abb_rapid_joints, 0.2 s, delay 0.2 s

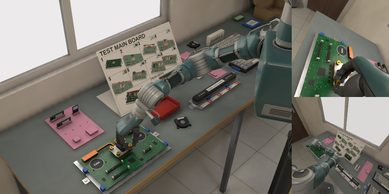R joints 51 17 -72 95 35 -70 36, 511 111 853, -7 -5 -100, 81 58 -8, 9, tips 17 33 125, 24 56 125, 6 57 125, -10 41 58, -22 41 53. Torso joints 732. Base. Camera 189 948 1802, 23 -75 -63, -96 -29 0
MoveAbsJ [51.4,16.9,-72.2,95.1,34.8,-70.4,36.2], vmax, fine, tool0;
g_MoveTo 9.2;
Set_thumb [17.1,32.6,124.7];
Set_index [24.3,56.4,125.5];
Set_middle [5.9,57.2,124.7];
Set_ring [-9.9,41.4,58.1];
Set_little [-22.1,40.8,52.9];
Set_torso [732.1];
Set_base [0.0,0.0,0.0];

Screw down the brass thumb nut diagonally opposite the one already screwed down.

MoveAbsJ [58.3,17.9,-74.4,85.6,67.9,-61.7,-16.4], vmax, fine, tool0;
g_MoveTo 15.5;
Set_thumb [17.0,29.3,124.7];
Set_index [24.5,60.6,125.7];
Set_middle [5.9,61.5,124.7];
Set_ring [-10.0,41.5,58.4];
Set_little [-21.4,40.9,52.6];
Set_base [-0.1,0.0,0.0];
